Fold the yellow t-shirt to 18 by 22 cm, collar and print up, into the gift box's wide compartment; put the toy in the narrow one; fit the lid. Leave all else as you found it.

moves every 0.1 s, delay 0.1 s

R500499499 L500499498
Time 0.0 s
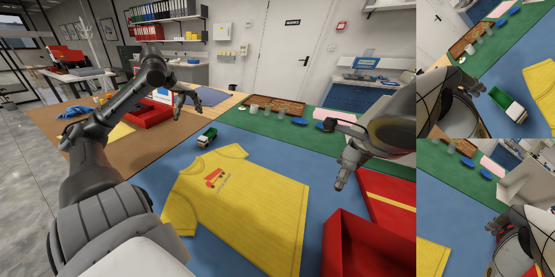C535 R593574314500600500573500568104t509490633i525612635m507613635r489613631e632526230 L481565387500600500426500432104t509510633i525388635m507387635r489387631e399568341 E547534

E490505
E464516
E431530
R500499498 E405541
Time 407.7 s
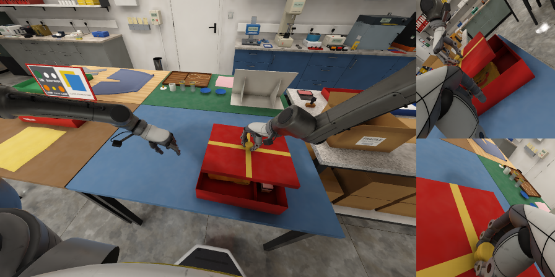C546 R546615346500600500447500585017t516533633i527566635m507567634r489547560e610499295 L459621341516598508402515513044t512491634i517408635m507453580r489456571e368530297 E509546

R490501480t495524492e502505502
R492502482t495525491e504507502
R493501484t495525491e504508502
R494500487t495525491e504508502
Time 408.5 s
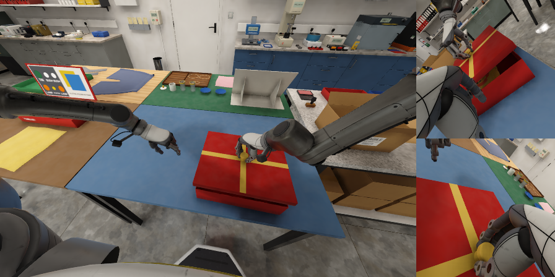C546 R539617333500600499449500586017t516533633i527566635m507567634r489547560e612503297 L459621341516598508402515513044t512491634i517408635m507453580r489456571e368530297 E509546

Rt494524492
Rt494524492
Rt494524492
Rt494524491
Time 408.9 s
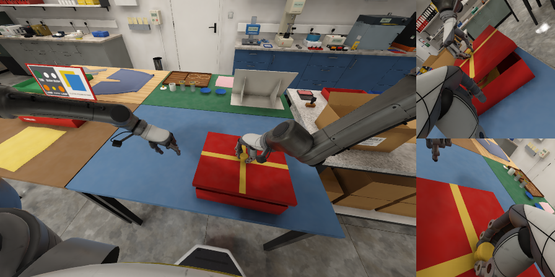C546 R539617333500600499448500586017t516533633i527566635m507567634r489547560e612504297 L459621341516598508402515513044t512491634i517408635m507453580r489456571e368530297 E509546

R501499500t495524491
Rt494524492
Rt494524492
R501499499t494524492
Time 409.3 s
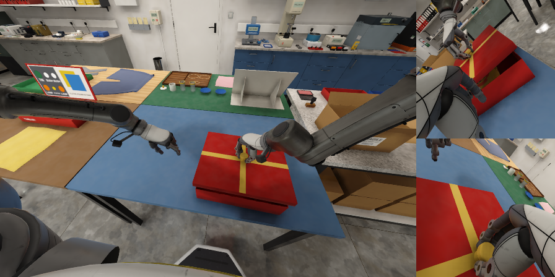C546 R539617333500600499448500586017t516533633i527566635m507567634r489547560e612504297 L459621341516598508402515513044t512491634i517408635m507453580r489456571e368530297 E509546

Rt494524491
Rt494524491
R501500499t494524491
R501502499501501500500t494524492e503508502
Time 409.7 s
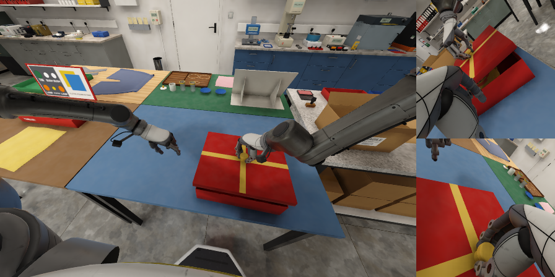C546 R539618333500600499448500586017t516533633i527566635m507567634r489547560e612504297 L459621341516598508402515513044t512491634i517408635m507453580r489456571e368530297 E509546

R501503499502501499500t494524492m499488494e506512502
R501504498502500499500t494524492
R501505498502500500500t494524491
R500505498502500500500t494524492e506514503
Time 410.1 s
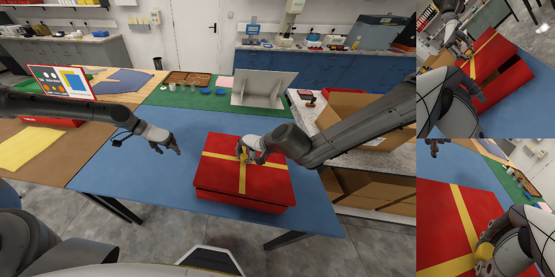C546 R539619334501600501449499586017t516533633i527565635m507567634r489547560e614507297 L459620341516598508402515513044t512491634i517408635m507453580r489456571e368529297 E509546

R501505499502500499500t494524492e508515502
R502505499502500499500t494524492e506514502
R501504499t494524492e504512502
R500503498501500500500t494524492e505511501
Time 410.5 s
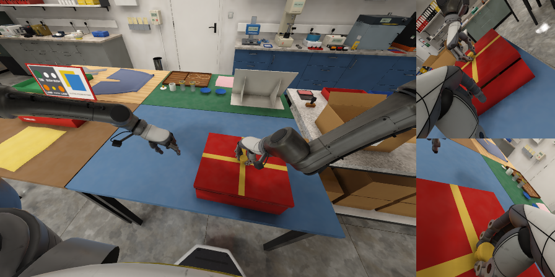C546 R539622334502600504449497586017t516533633i526565635m507567634r489547560e617514299 L459620341516598508402515513044t512491634i517408635m507453580r489456571e368529297 E509546

R500501498501500500500t494524492
Rt494524492
Rt494524492
Rt494524492
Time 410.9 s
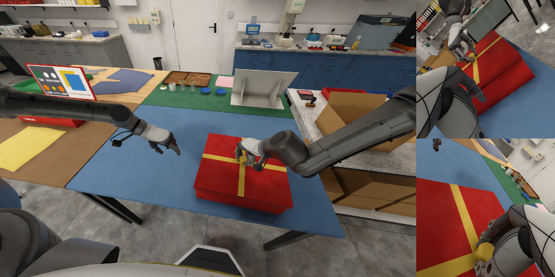C546 R539623334502600505449497586017t516533633i526565635m507567634r489547560e618516299 L459620341516598508402515513044t512491634i517408635m507453580r489456571e368529297 E509546

R501499499t494524492
Rt494524492
R501500499t494524492e505506499
R501501499499499500500t494524492e505509499
Rt494524492e505507499
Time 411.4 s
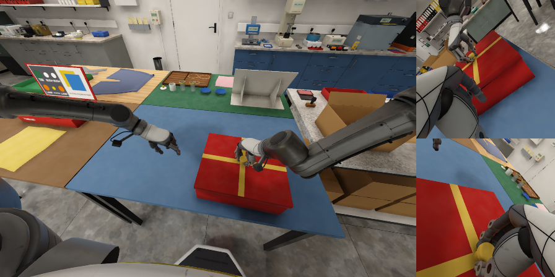C546 R540624334502600504449497586017t516533633i526565635m507567634r489547560e619518298 L459620341516598508402515513044t512491634i517408635m507453580r489456571e368529297 E509546

R501500499500500501500t494524492
R500502499t494524491
R500503499t494524492
R500503498t494524492
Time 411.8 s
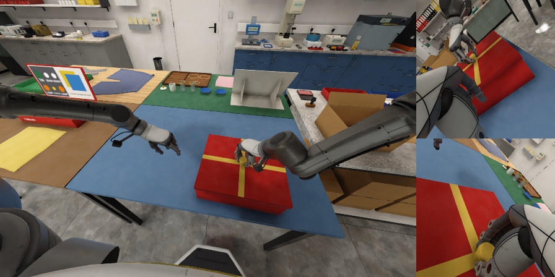C546 R539625334502600504449497586017t516533633i526565635m507567634r489547560e620520298 L459621341516598508402515513044t512491634i517408635m507453580r489456571e368530297 E509546

R500503498t494524492
R501503499t494524492
R501503499t494524492
R501503499t494524491i496485494
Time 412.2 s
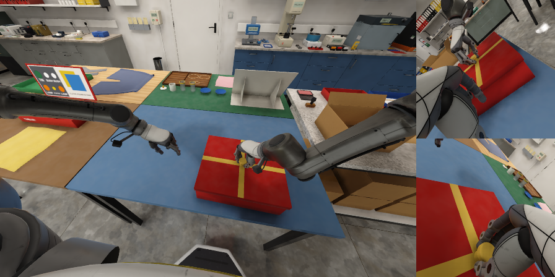C546 R540627334502600504449497586017t516533633i526565635m507567634r489547560e621522299 L459621341516598508402515513044t512491634i517408635m507453580r489456571e368530297 E509546

R500503499t494524491
R500503499t494524492
R501503499t493524492
R501503499t493524492
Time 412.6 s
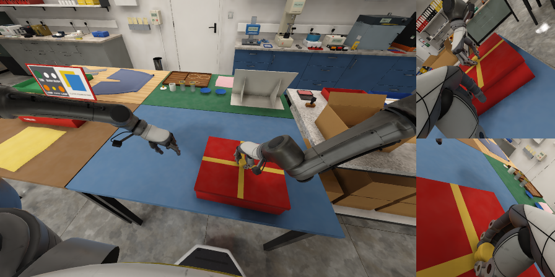C546 R539629334502600504448497586017t516532633i525565635m507566634r489547560e621525299 L459621341516598508402515513044t512491634i517408635m507453580r489456571e368530297 E509546

R501503499t493524492
R501503499t493524492
R500499499t493524492
Rt493524492
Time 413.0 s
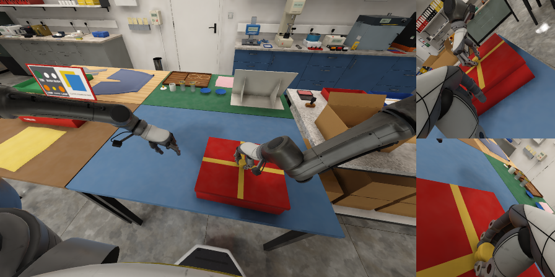C546 R540630334502600504448497586017t516533633i525565635m507566634r489547560e621525300 L459621341516598508402515513044t512491634i517408635m507453580r489456571e368530298 E509546

R501499499t493524492
Rt493524492
Rt493524492
Rt493524492
Rt493524492
R501501499t493524492
R501503499t493524492
R501505499t493524492
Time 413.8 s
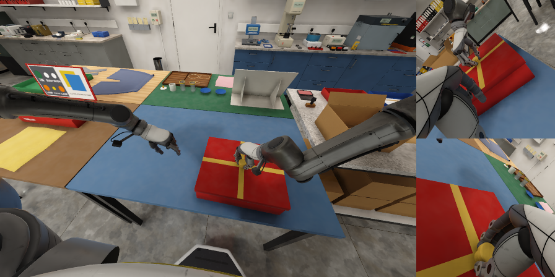C546 R540630334502600504448497586017t516532633i525565635m507566634r489547560e621526300 L459621341516598508402515513044t512491634i517408635m507453580r489456571e368530297 E509546

Rt492524492
R501505499t492524492
Rt492524492
R501506499t492524492
Rt492524492
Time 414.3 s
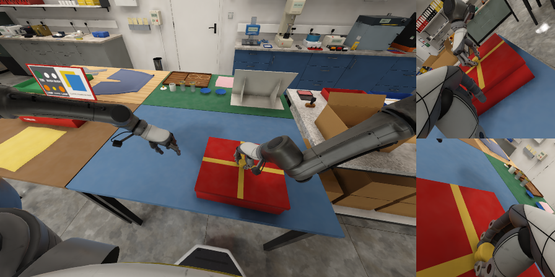C546 R539630334502600504448498586017t516533633i525565635m507566634r489547560e621526300 L459621342516598508402515513044t512491634i517408635m507453580r489456571e368530298 E509546

Rt503527490i498487496m499490496
Rt503527491
Rt503527491
Rt503527491
R501505499t502527490
Rt502527491
R501506499t502526491i498486495
Rt502526491
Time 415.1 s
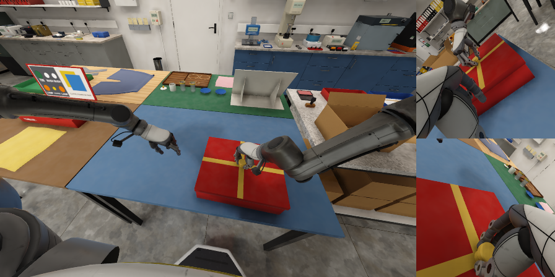C546 R540630334502600504448497586017t516533633i526566635m506567634r489547560e621526300 L459621342516598508402515513044t512491634i517408635m507453580r489456571e368530298 E509546

Rt502526491
Rt502526491
Rt502526491
Rt502526491
Rt502526491
R501507499t502526491
R501509499t502526491
R501510499t503527490i497487495
Rt503527490
R501511499t503526491
Rt502526491
Rt502526491
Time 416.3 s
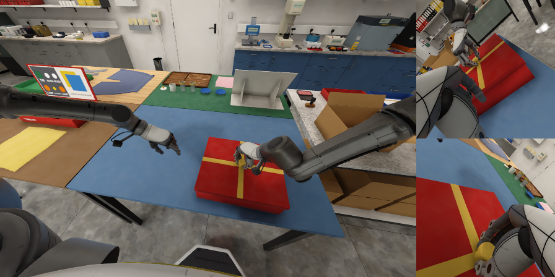C546 R539630335502600504448497585016t516534633i525566635m506567634r489547560e621526301 L459621342516598508402515513044t512491634i517408635m507453580r489456571e368530299 E509546

Rt502526491
Rt502526491
Rt502526491
Rt502526491
Rt502526491
Rt502526491
Rt502526491
Rt502526491
R501509499t502526491
R501507499t502526491
R501504499t502526491
R501502499t502526491
Rt502526491
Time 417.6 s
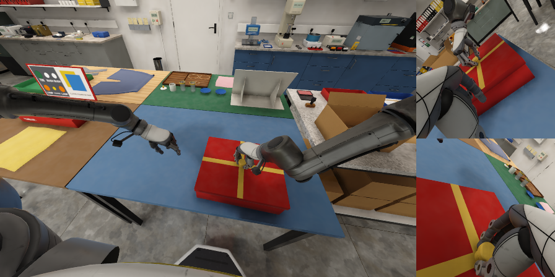C546 R539630334502600504448497585017t516533633i525566635m506567634r489547560e621526300 L459621342516598508402515513044t512491634i517408635m507453580r489456571e368530298 E509546

Rt502526491
Rt502526491
Rt502526491
R501499499500500500500t502526491
Rt502526491
Rt502526490
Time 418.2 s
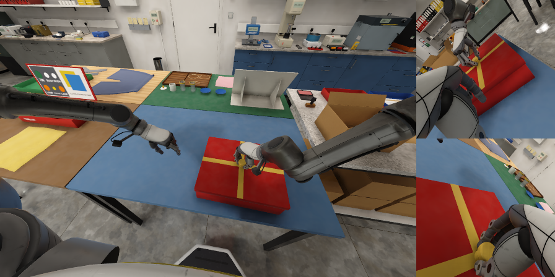C546 R540630334502600504448497585017t516534633i525566635m506567634r489547560e621526299 L459621341516598508402515513044t512491634i517408635m507453580r489456571e368530297 E509546

Rt502526490
R501498499t502526490
Rt502526490
R500499499t502526490
Rt502526490
